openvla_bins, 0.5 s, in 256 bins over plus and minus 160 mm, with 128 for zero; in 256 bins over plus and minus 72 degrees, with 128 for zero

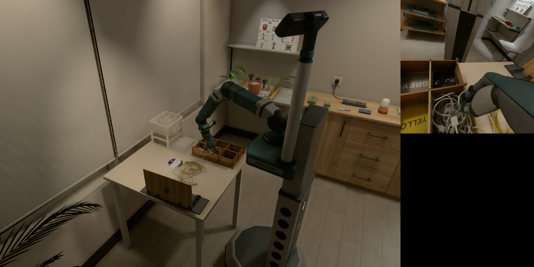R 91 113 1910, 20 65 73, 27 68 -68, 0, tips 15 38 125, 25 49 125, 7 50 127. Base. Camera 1151, 0 -86 -51

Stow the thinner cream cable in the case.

128 124 125 128 128 128 1 129 143 122 126 122 125 127 120 124 128 128 128
